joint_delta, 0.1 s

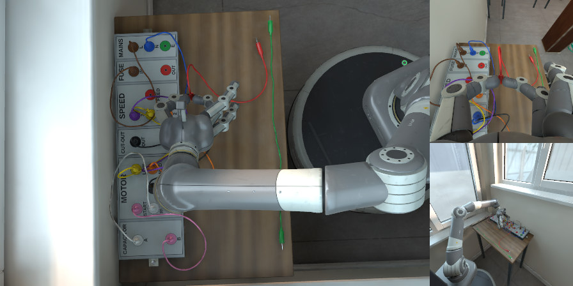R joints -29 41 -56 77 -48 103 155, 569 -238 161, -37 -67 -65, -89 46 4, 4, tips 0 -15 159, 30 95 176, 0 12 161, -30 96 176. Torso joints 506. Base. Camera 614 12 1373, -4 -11 -99, -90 43 -1

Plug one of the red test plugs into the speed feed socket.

R573572508399502507466496t500519486i500499500m500471479r500500500 B500500500
